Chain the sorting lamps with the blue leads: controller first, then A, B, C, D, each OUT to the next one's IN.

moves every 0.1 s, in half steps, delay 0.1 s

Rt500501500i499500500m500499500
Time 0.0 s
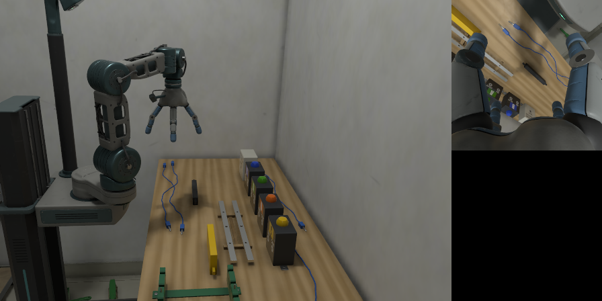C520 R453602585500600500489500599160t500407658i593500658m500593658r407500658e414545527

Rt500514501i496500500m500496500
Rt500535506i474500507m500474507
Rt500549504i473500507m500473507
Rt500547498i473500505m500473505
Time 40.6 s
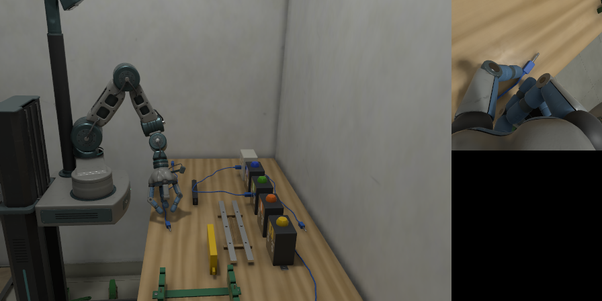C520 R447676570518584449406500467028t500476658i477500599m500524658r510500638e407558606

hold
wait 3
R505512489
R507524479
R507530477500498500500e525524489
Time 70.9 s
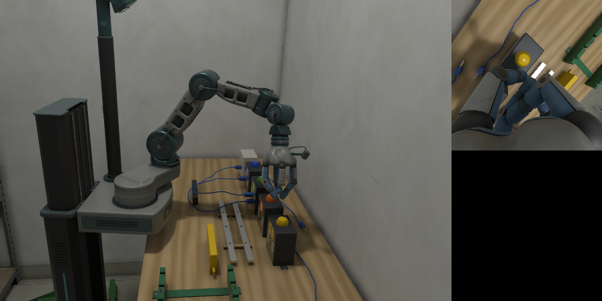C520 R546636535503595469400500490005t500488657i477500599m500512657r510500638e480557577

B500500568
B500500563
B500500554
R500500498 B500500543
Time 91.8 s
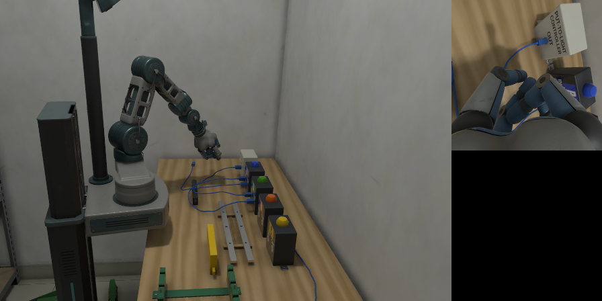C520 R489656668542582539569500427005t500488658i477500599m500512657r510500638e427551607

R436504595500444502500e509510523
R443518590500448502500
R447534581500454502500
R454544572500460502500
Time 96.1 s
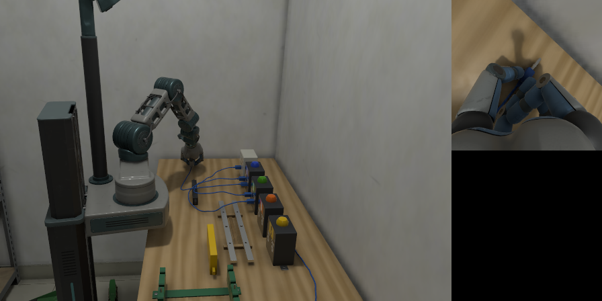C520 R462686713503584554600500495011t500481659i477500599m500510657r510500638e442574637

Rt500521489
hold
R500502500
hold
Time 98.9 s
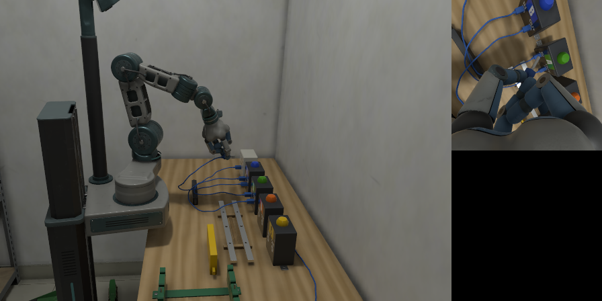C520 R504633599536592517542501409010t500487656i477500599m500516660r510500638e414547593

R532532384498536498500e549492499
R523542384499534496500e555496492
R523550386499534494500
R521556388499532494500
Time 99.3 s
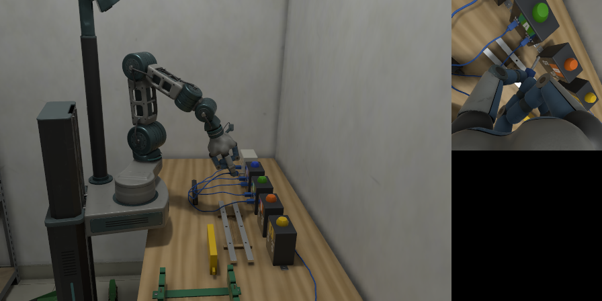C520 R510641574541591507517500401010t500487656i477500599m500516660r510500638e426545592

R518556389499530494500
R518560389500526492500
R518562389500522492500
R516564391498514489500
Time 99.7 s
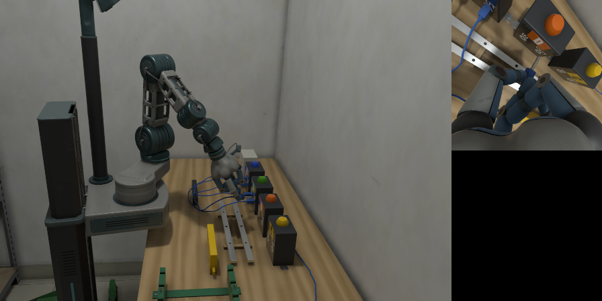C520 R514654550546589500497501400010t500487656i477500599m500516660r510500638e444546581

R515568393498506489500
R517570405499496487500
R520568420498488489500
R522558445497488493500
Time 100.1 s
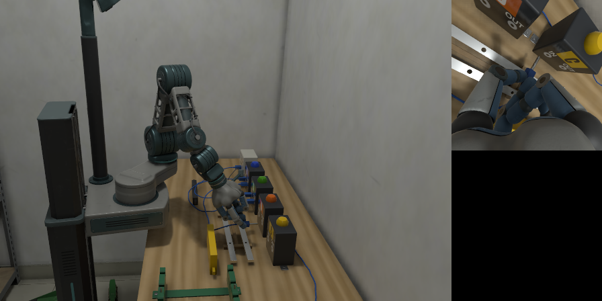C520 R518669529553585500499501400010t500487656i477500599m500516660r510500638e459554557

R525546471499490496500
R517524489
R507508497
hold
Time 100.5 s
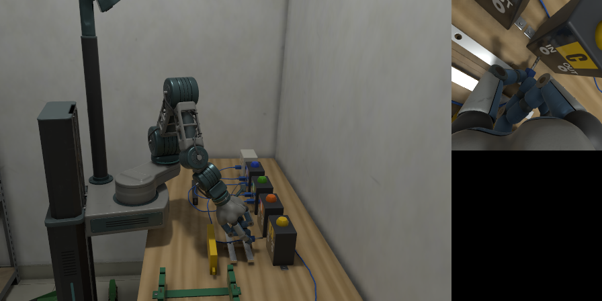C520 R522675525554584502503500400010t500487656i477500599m500516660r510500638e463559549

hold
R512496503499508506500
R521494507500516510500
R525498508
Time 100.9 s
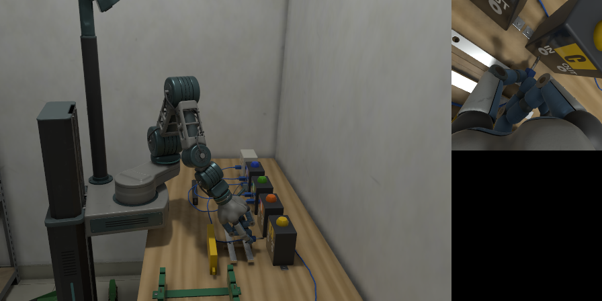C520 R524675526551586499498500400010t500487656i477500599m500516660r510500638e465558552

R522500503500504502500
R520498500
R518498502
R516500501
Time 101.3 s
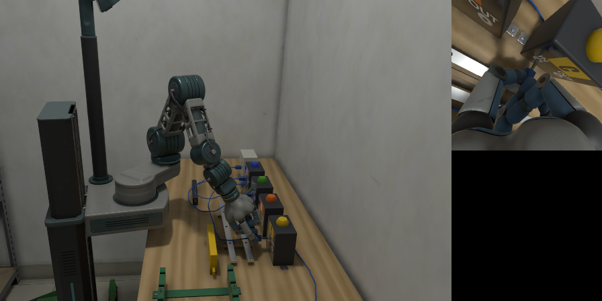C520 R528675527550586498496500400010t500487656i477500599m500516660r510500638e468558553

R514500501
R518500502
R522500503
hold
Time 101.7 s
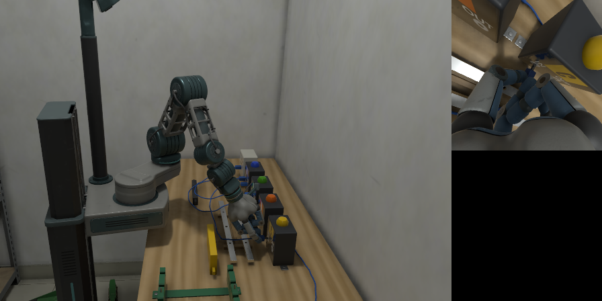C520 R531675527550587498495500400010t500488656i477500599m500517660r510500638e470558553

hold
hold
Rt500486500m500508500
Rt500482498m500512500
Rt500483497m500512500
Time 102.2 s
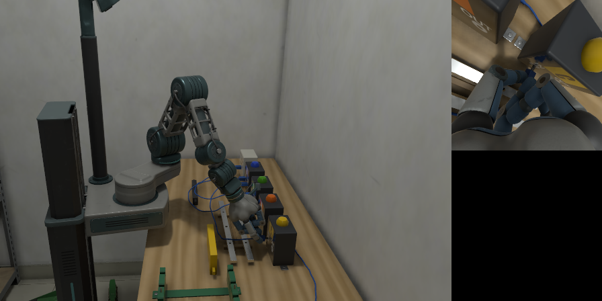C520 R532675527550586498496500400017t500483655i477500599m500520660r510500638e470559554

Rt500492501m500506500
Rt500502503m500499498
R500500500t500505504m500496498
hold
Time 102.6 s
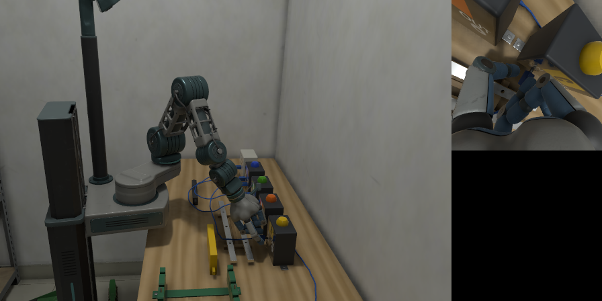C520 R532675527550586498496500400035t500473656i477500599m500527659r510500638e470559553

Rm500498499
hold
hold
R488502497500492500500
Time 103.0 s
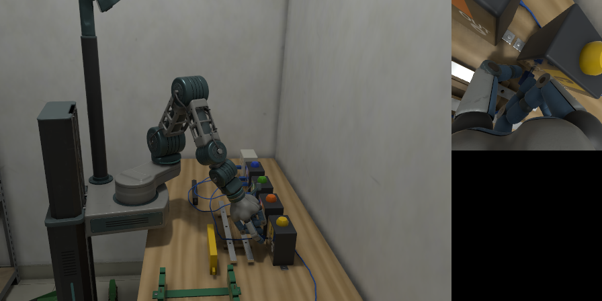C520 R532675527550586498496500400029t500476657i477500599m500524658r510500638e470559553

R477504495500484500500
R473506494500482500500
R474506496500482500500
R484504497
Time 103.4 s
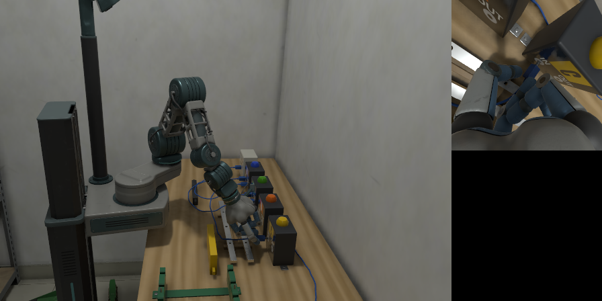C520 R527676526550586504508499400029t500476657i477500599m500524658r510500638e468559550

R494502499502496500500
hold
R500500500500500500500
hold
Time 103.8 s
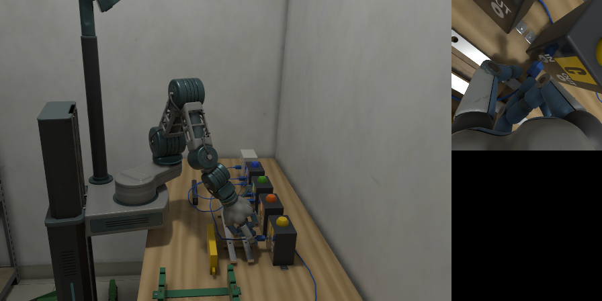C520 R526676526550586505510500401029t500476657i477500599m500524658r510500638e468560549

Rt500510500m500489499
Rt500512500m500489500
Rt500510500m500489500
hold
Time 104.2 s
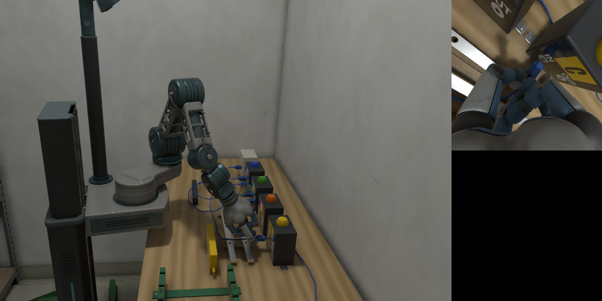C520 R526676526550586505510500400009t500487657i477500599m500515658r510500638e468559549

hold
hold
hold
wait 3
R510500500
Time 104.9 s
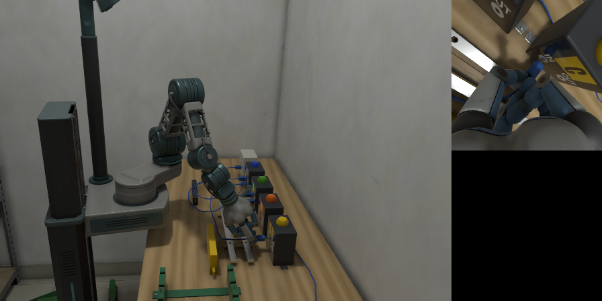C520 R526676526550586505510500400005t500488657i477500599m500512658r510500638e468559549

R520500502
R524500503m500499499
R530498503t500501500
R532496503
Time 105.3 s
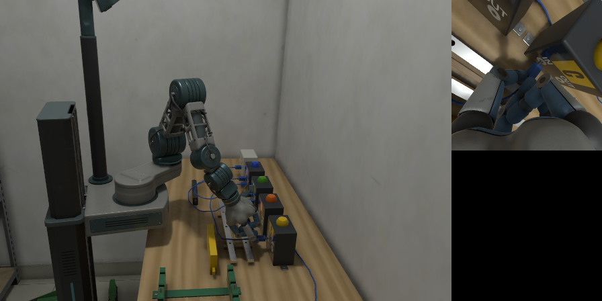C520 R530676526549587505510500400005t500488657i477500599m500512657r510500638e470560549

R524498503t500502501m500498499
R518496504
Rm500497499
R518498502
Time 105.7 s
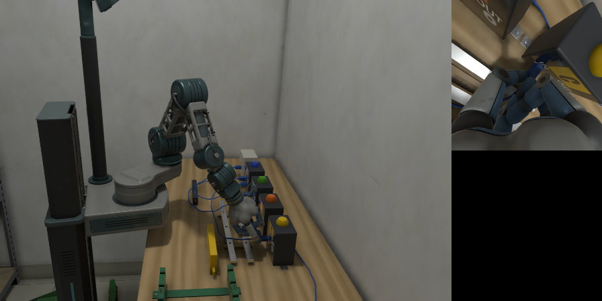C520 R530676526549587505509501400005t500489658i477500599m500513658r510500638e471560549

hold
R514496501
R496484499
R478462497
R475426501500488500500t500499498m500498499
R489400506500476502500t500499499
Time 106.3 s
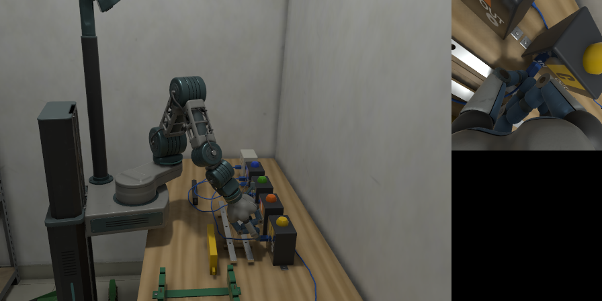C520 R527670526550587506511500401002t500490658i477500599m500511657r510500638e465555554

R517398514499462504500
R540408521501448506500
R550418523500442508500
R552428524498442508500
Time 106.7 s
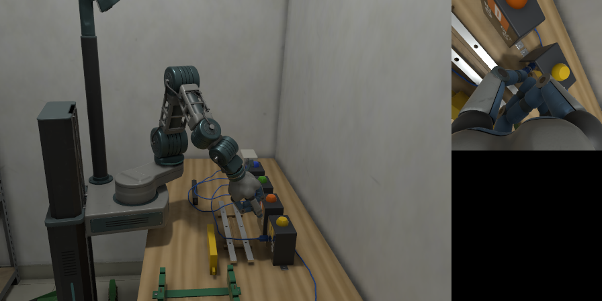C520 R533647531541589521546500411004t500488658i477500599m500511657r510500638e466551558

R550446525499442506500e543520471
R552464526499442506500
R551482528497442505500
R554494526497442503500
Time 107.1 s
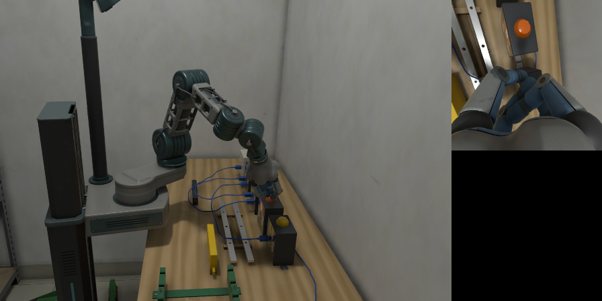C520 R542639536527591532575501434004t500488658i477500599m500511657r510500638e476555552

R551500528497442503500
R549502527495442503500
R551510528495442503500
R551520530496444501500
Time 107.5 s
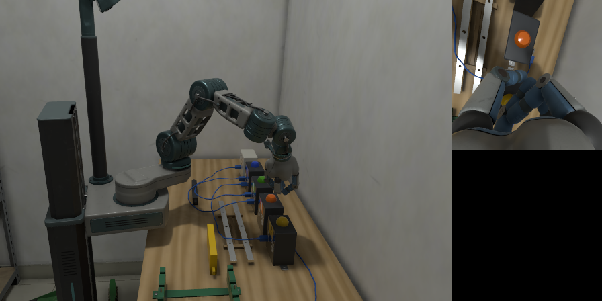C520 R552639543508593537596502472004t500488658i477500599m500511657r510500638e492562545

R551530528496444501500
R551536530494444501500
R549548529496446499500
R545558528500450500500
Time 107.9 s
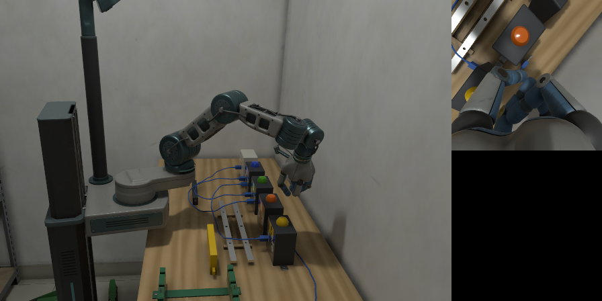C520 R563646549492594533599504515004t500488658i477500599m500511657r510500638e509572541

R535570520506464501500
R523580509512478503500
R512580503516490503500
R506576499518498504500
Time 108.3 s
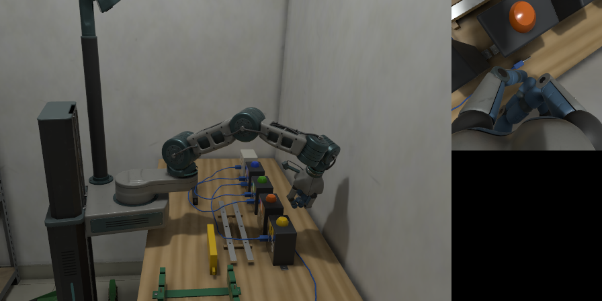C520 R569664552481591536592504539004t500488658i477500599m500511657r510500638e521585534

R503568497515502505500
R503558497513502505500
R502534498
R500512498504502501500
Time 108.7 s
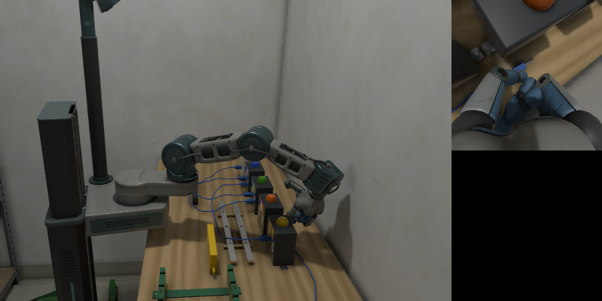C520 R569676552478587544592504539004t500488658i477500599m500511657r510500638e525596525

hold
hold
Rt500489500m500509500
Rt500481500
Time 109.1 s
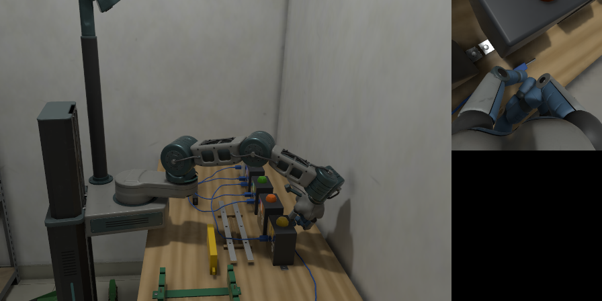C520 R569676552478587545592504538004t500488658i477500599m500511657r510500638e525596525

Rt500481500
hold
hold
hold
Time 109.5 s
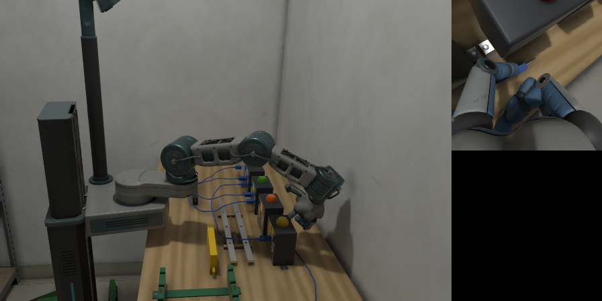C520 R569676552478587545592504538033t500468658i477500599m500520657r510500638e525596525

hold
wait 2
R495512503502500500500
R492526508505500503500
R492532508
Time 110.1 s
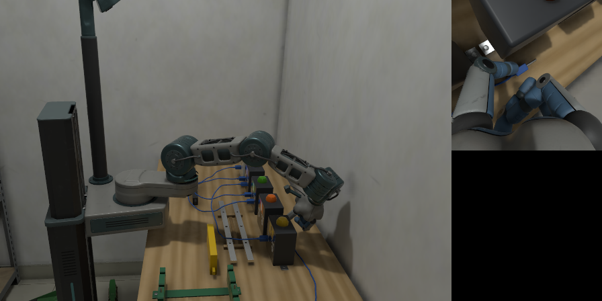C520 R568679553477585547592504538034t500467658i477500599m500520657r510500638e526598525

R494532501
R495526505502500500500e497520512
R497522503e501520504
R498516498e499510504
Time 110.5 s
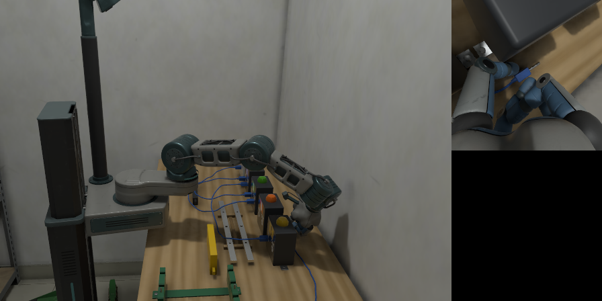C520 R567685553476584548592504538033t500468657i477500599m500520657r510500638e526601526

Rt500498500
Rt500497501
Rt500496501
Rt500497501m500489499
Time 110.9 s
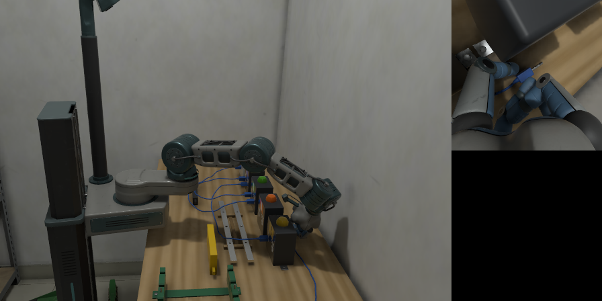C520 R567686553476585548592504538033t500468657i477500599m500520657r510500638e526601527

Rt500514501m500485496
Rt500519501m500484495
hold
Rt500510499m500489494
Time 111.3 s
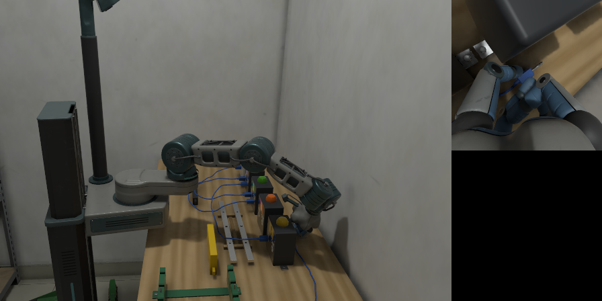C520 R567685553476585548592504538012t500479660i477500599m500510656r510500638e525601527

Rm500481489
Rm500479486
Rm500478485
Rm500478485
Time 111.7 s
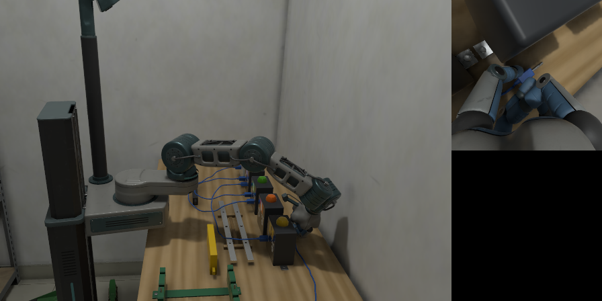C520 R567685553476585548592504538010t500477662i477500599m500506654r510500638e525601527

Rm500479485
hold
hold
R502484500498500500500
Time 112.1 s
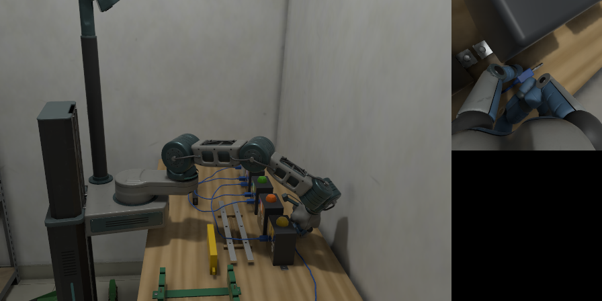C520 R567685553476585548592504538010t500476662i477500598m500505653r511500637e525601527

R504464501494500499500
R503448503493500496500
R503438505493502496500
R503424503489504495500
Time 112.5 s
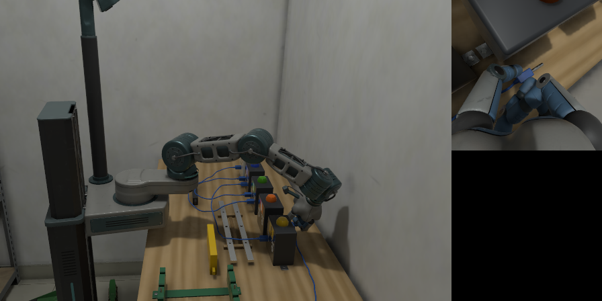C520 R568675554479587544593504537010t500476662i477500598m500505653r511500637e523592531

R503414503483506494500
R503408507481506494500
R503410507482506496500
R504422501484506497500
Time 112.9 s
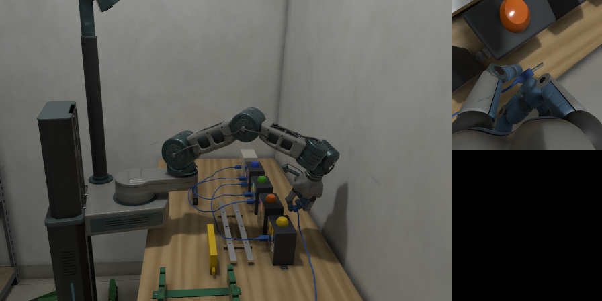C520 R569656555485593533595504532010t500476662i477500598m500505653r511500637e517578539

R502440500488504497500
R499468506494502499500
hold
hold
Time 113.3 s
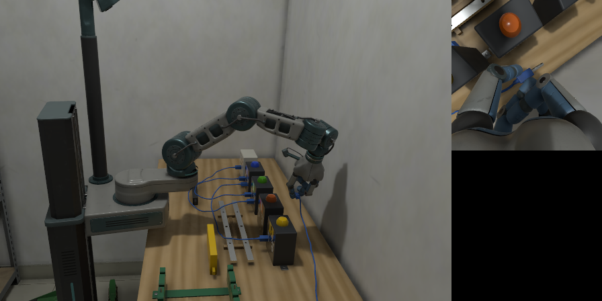C520 R569648555487595528595504530010t500476662i477500598m500505653r511500637e515572541

R500500500
hold
hold
hold
hold
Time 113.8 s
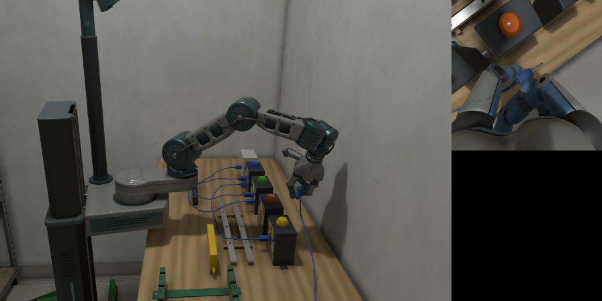C520 R569648555487595528595504530010t500476662i477500598m500505653r511500637e515573540

R501488515504506501500
R503474533508516500500
R504454556515528499500
R505438581520538500500
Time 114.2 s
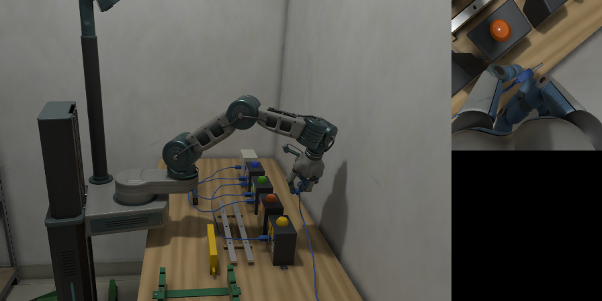C520 R570642562491593535598503519010t500476662i477500598m500505653r511500637e514569539

R504428593525546499500
R505424597527546498500
R502422603528542494500
R500424602528534494500
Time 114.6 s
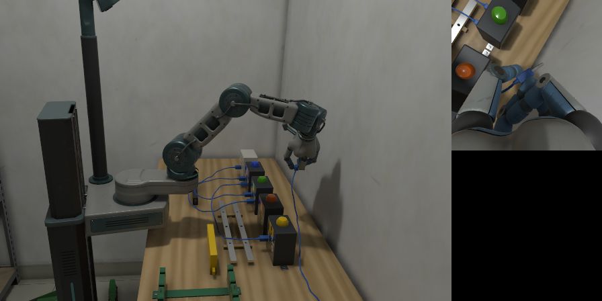C520 R571624586509584554599500483010t500476662i477500598m500505653r511500637e505559545

R494428603526522493500
R491430605526512493500
R489430606528508492500
R489430604528506492500
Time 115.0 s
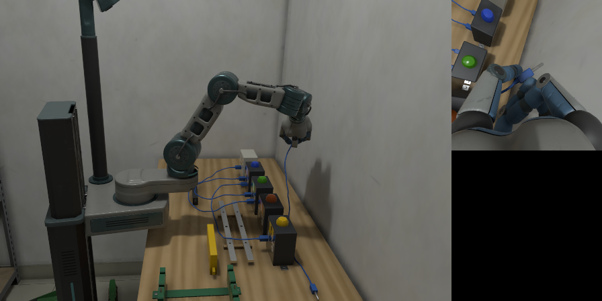C520 R570610606518573566597500474010t500476662i477500598m500505653r511500637e496554554

R487430606528504492500
R489432606526504491500e472492543
R489432604526506491500e471492547
R487432606526506491500
